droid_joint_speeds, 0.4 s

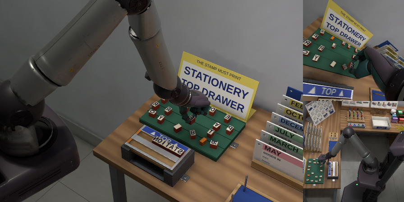R joints 19 51 10 111 -11 -18 -6, 552 -50 97, 1 0 -100, 100 5 1, 7, tips 15 33 124, 16 64 125, 7 44 64, -9 41 57, -21 41 52. Torso joints 817. Base. Camera -167 -778 1087, 46 59 -67, 77 -63 -3

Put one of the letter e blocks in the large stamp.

[-0.04, -0.11, -0.03, 0.63, -0.06, -0.49, -0.12, 1.00, 0.000, 0.000, 0.000, 0.000, 0.000, 0.000, 0.000, 0.003, -0.002, -0.002, 0.005, -0.005, 0.000, 0.000, 0.000, 0.000, 0.000, 0.000, 0.000]
